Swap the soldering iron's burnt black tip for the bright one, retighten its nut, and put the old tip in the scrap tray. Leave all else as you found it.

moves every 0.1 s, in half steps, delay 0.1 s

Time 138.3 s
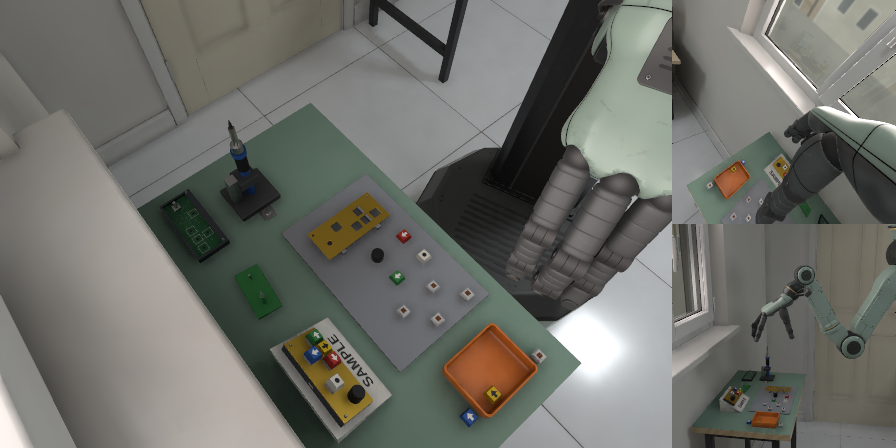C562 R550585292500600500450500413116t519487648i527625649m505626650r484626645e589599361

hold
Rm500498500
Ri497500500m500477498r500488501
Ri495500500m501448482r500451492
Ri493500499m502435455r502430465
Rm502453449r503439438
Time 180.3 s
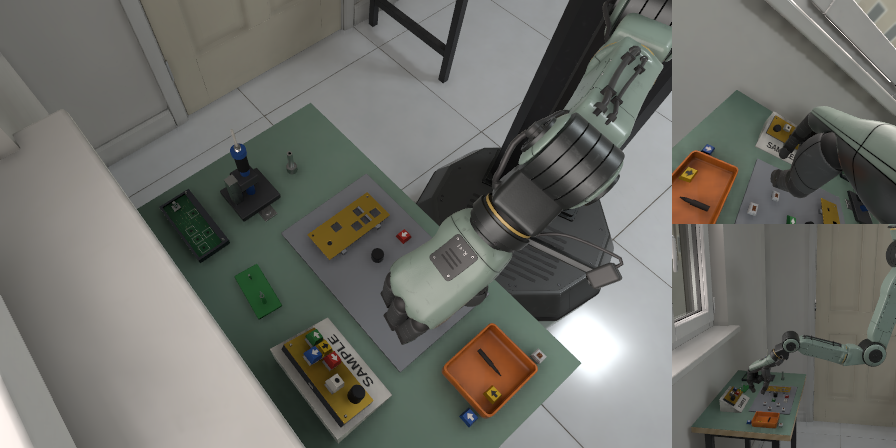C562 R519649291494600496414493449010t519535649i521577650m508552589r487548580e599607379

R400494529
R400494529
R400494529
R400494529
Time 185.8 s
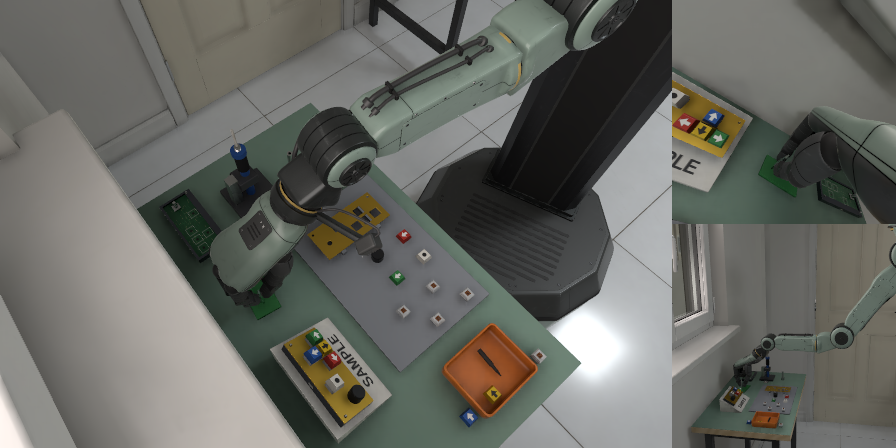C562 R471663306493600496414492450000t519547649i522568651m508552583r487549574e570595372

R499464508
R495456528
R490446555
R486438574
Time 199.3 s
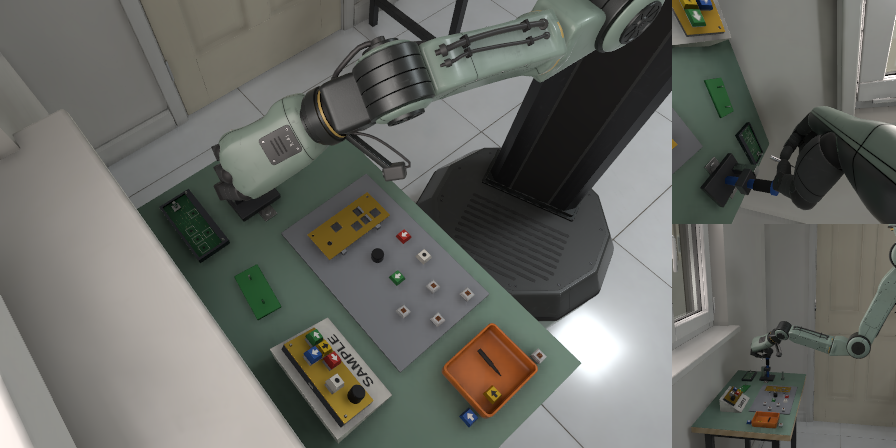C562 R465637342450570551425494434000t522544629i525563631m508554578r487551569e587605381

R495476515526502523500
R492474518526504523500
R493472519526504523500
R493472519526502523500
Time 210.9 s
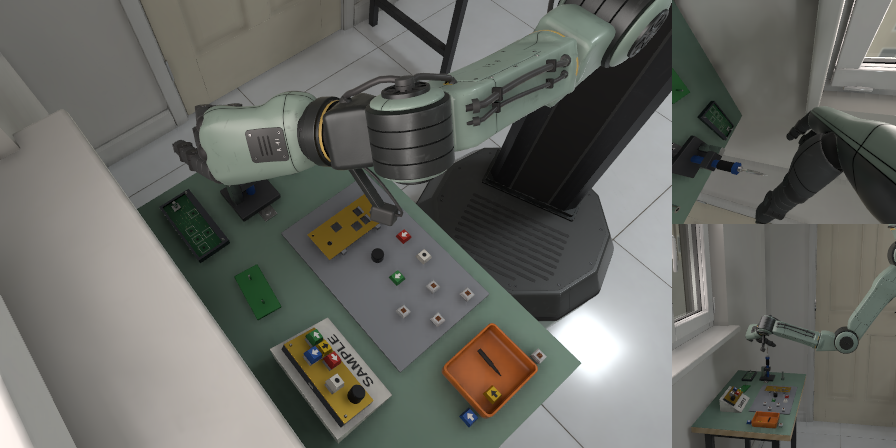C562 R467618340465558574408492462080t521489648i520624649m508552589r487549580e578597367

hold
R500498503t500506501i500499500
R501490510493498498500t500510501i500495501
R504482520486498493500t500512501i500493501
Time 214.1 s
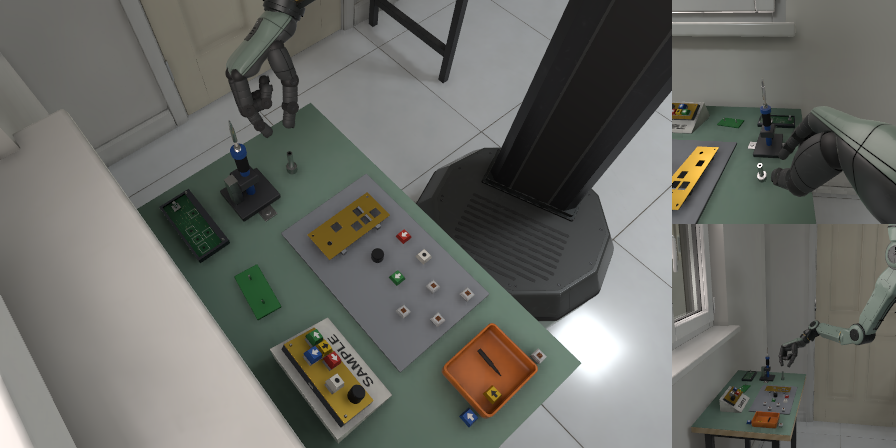C562 R473655376523583449410499457008t519537649i521575650m508553590r487549580e570599409

hold
hold
R505512490
R511526479
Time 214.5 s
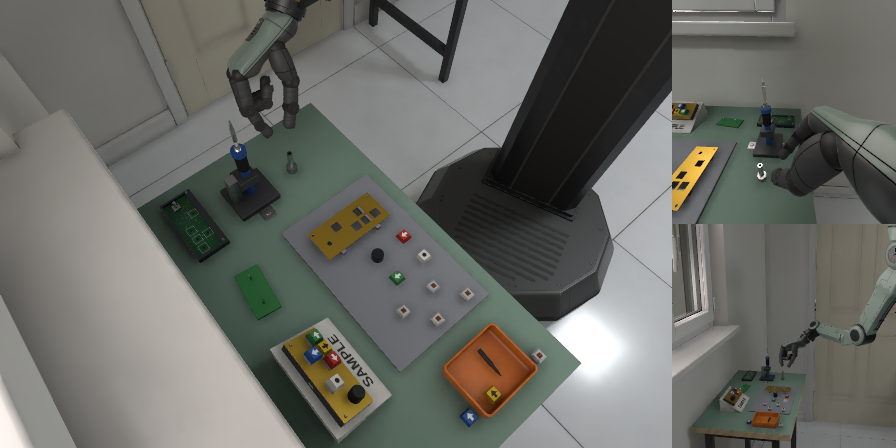C562 R474656375523583449409499458008t519537649i521575650m508553590r487549580e571600409

R516540470
R518546466
R516540470
R511528479500500500500
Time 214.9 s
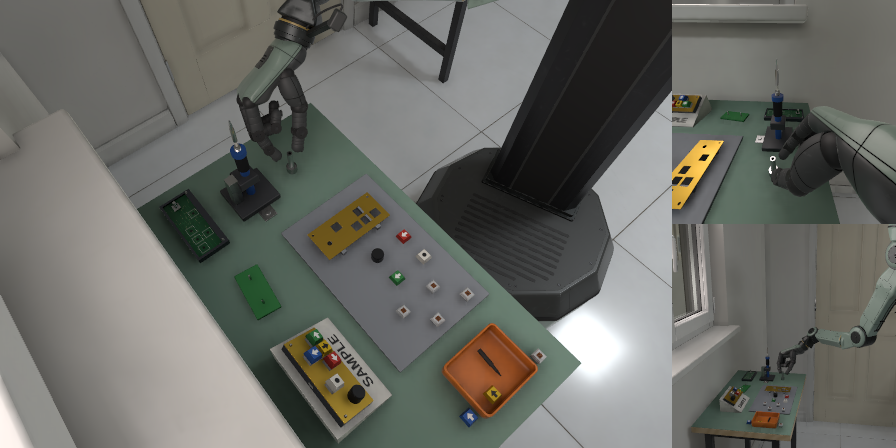C562 R477665368523583449409499458008t519537649i521575650m508553590r487549580e573601406

R505512490
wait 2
R500500500
Rt500502500i500497500
R499500499t500506500i501494500
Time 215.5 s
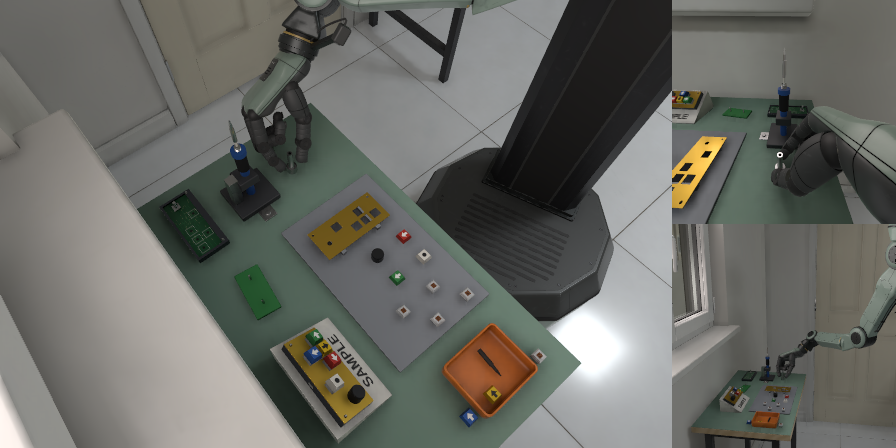C562 R478667367523583449409499458008t519537649i521575650m508553590r487549580e574602406

Ri501494500
R500500497t500505500i501494500
Rt500504500i500494500
Rt500504500i500494500
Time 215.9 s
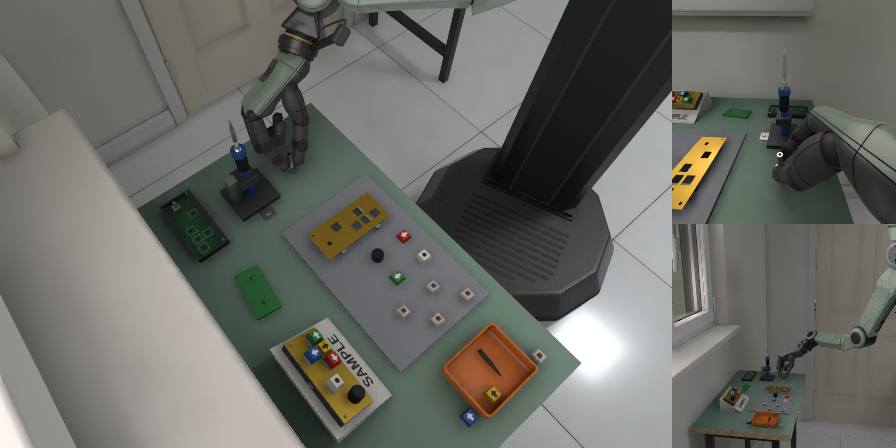C562 R478667366523583449409499458000t519543649i522569651m508553590r487549580e573602405

Rt500502499i500496499
Rt501506498i501493497m500500497r500500497
R500498500t501508497i501493496m500499496r500500496
R500494500t501511497i501492497
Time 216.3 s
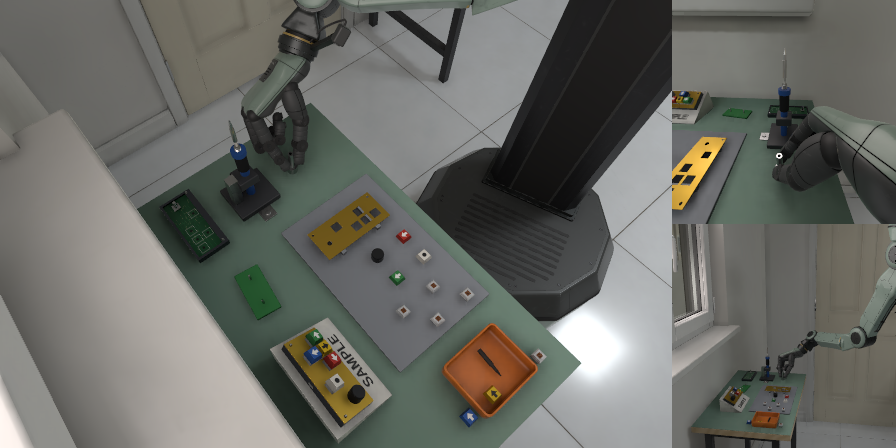C562 R478666366523583449409499458000t519543649i522566650m508552587r487549577e573602405

R500492500m500500496r500500497
R501490501t501509498i501491498m500500496r500500497
R500486500m500500496r500500497
R500476500m500500496r500501497
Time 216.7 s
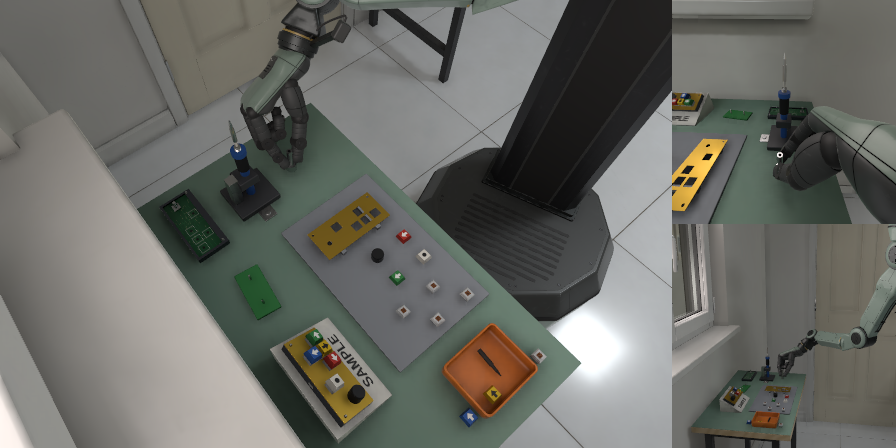C562 R477664366523583449409499458000t519544649i522567651m508552582r487549573e574602405

R500462500500498500500m500500496r500501497
R500440500
R500418500m500500497r500501497
R499406499500498500500
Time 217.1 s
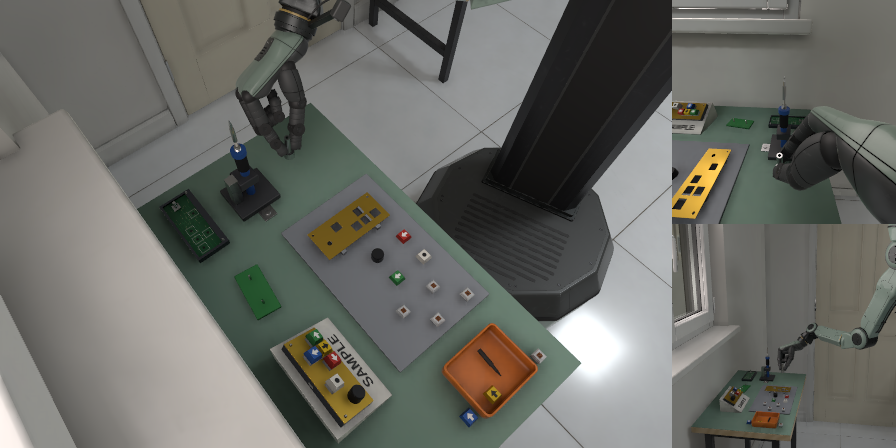C562 R477651366523583449410499457000t519544649i522567651m508552578r487550570e576603405

R496402496m500501498r500501498
R485402486499496499500
R473406478
R459414469m500501499r500501499
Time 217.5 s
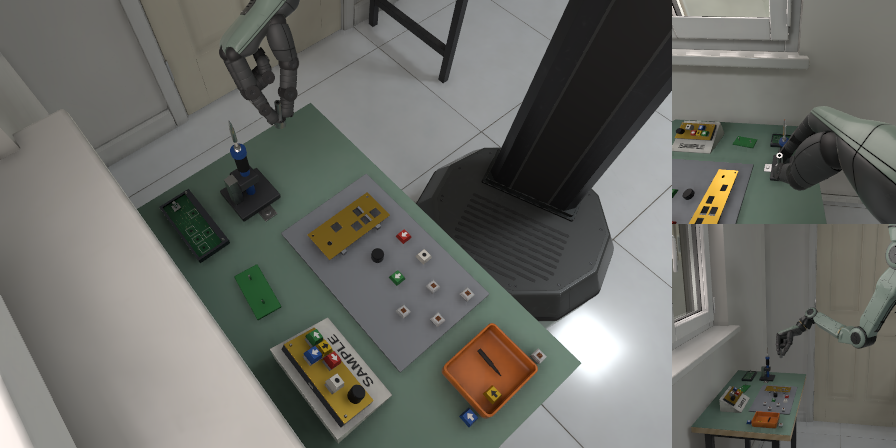C562 R475632364523583450410498456000t519544649i522567651m508553577r486551568e573602405

R450426461499498499500
R447442458500496500500
R454460463
R469484474
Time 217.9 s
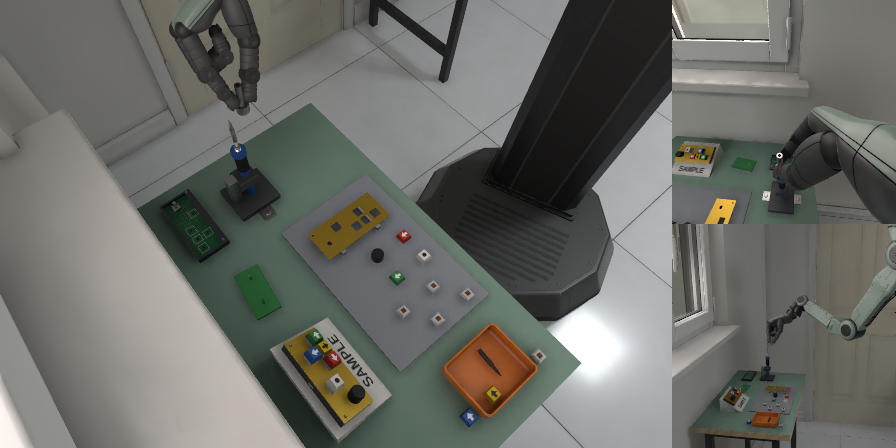C562 R465618356525583450411499454000t519544649i522567651m508554576r486552567e561594403

R484504488
R493508495
hold
hold
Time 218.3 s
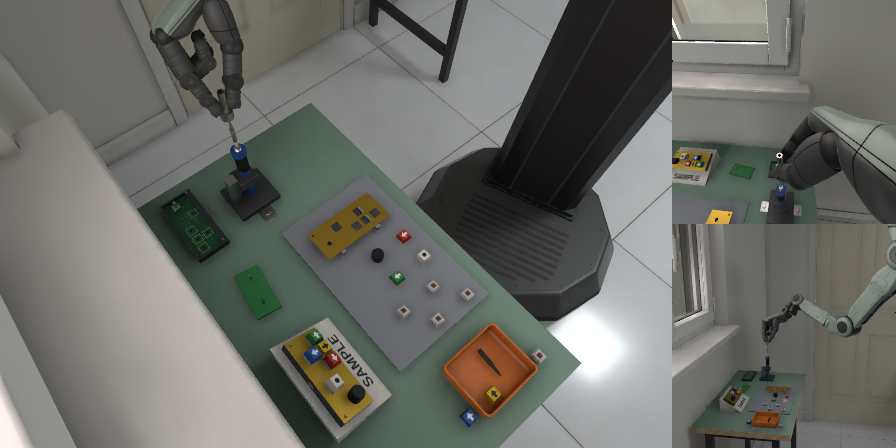C562 R461618354525583450411499454000t519544649i522567651m508554576r486552567e556591401

hold
R499508499502500496500
R497514500503500492500
R494522500505500490500
R496528498505500490500
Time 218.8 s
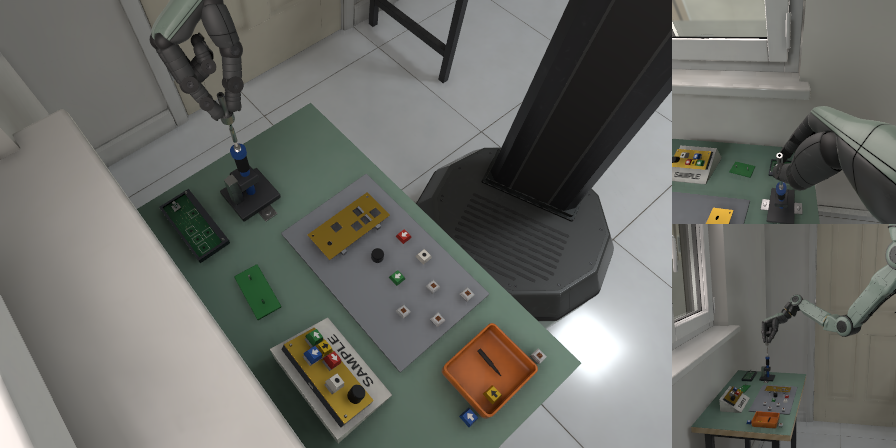C562 R461619354527583451411502454000t519544649i522567651m508554576r486552567e555590401

R497528497505500493500
R499526499503500495500
R500520500
R500512503
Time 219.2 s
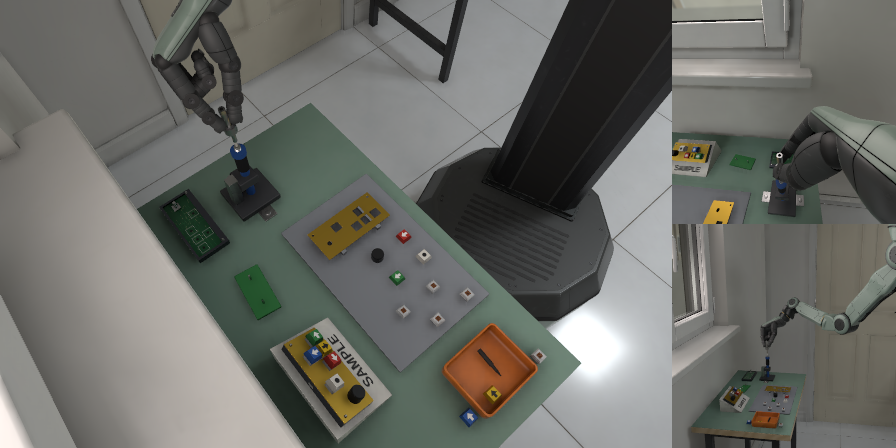C562 R461626353533582454412510454000t519544649i522567651m508554576r486552567e552588400

R503506503500502503500
R504504502500502506500
R507504502498500507500
R508504503495500510500
